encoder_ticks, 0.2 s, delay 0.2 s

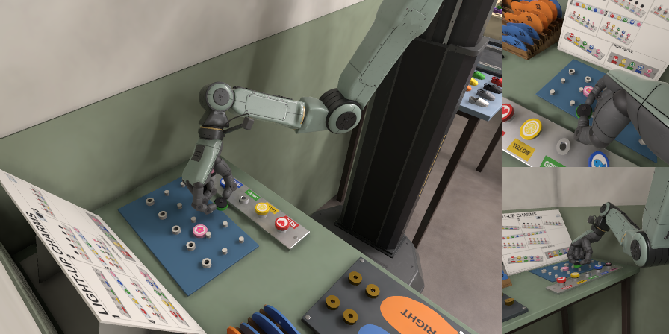R joints 35 18 92 32 -92 -19, 587 -188 858, -9 37 -92, 99 -2 -11, 15, tips 22 32 129, 23 80 130, 8 53 82, -13 49 73. Torso joints 649. Camera 1038 282 1535, -58 -48 -65, -65 76 1
2451,2258,3099,2416,998,1832,15,22,32,129,23,80,130,8,53,82,-13,49,73,649

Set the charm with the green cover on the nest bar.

2338,2253,3175,2108,997,1957,14,22,33,128,23,79,129,8,53,82,-13,49,73,649
